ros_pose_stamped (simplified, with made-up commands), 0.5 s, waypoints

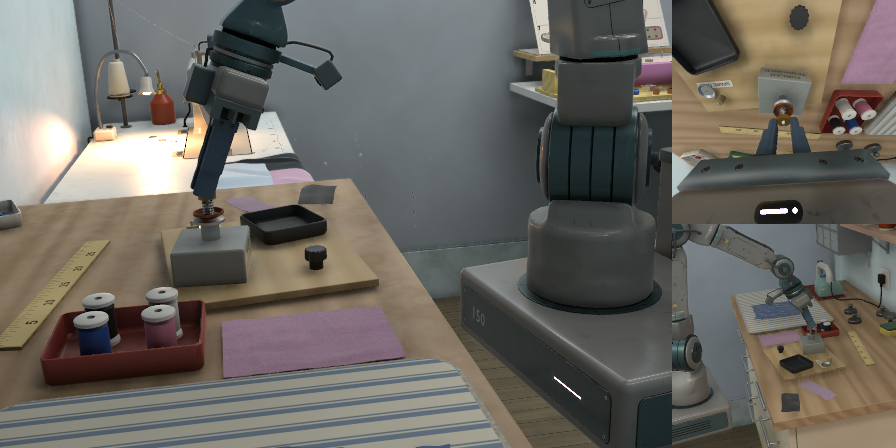R 501 -34 109, 38 -2 -92, 5 100 0, 18. Camera 609 788 310, -27 -91 -30, -95 30 -5
pose: {position: {x: 0.5008, y: -0.0335, z: 0.1091}, orientation: {x: 0.026, y: 0.981, z: -0.007, w: 0.194}}
gripper: {position: 0.0175}

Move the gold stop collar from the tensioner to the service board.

pose: {position: {x: 0.5008, y: -0.0333, z: 0.1180}, orientation: {x: 0.023, y: 0.981, z: -0.007, w: 0.194}}
gripper: {position: 0.0153}
